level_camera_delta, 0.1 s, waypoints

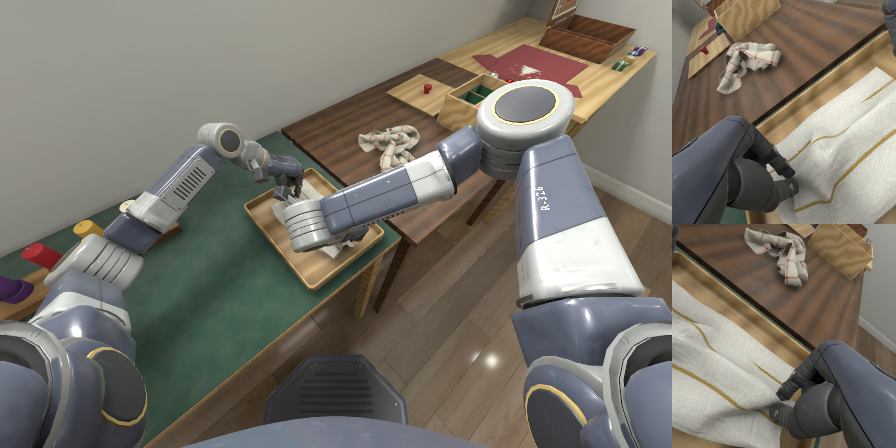R 9 519 322, -8 99 7, 68 0 73, 0, tips 15 37 124, 17 51 125, 7 45 63, -10 43 56, -22 42 51. L -113 517 457, 6 100 -7, -82 1 -58, 0, tips 15 -38 125, 17 -51 126, 7 -45 63, -10 -43 56, -22 -42 51. Base. Head 0 55. Camera 557, 0 82 57, 100 0 0

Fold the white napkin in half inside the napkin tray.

R503491509509501492501t503521492i504480491m500500501r500500500l500500500 L502492516506501490500t502477491i503521491m500500500r500500500l501501500 B500500500 E499498
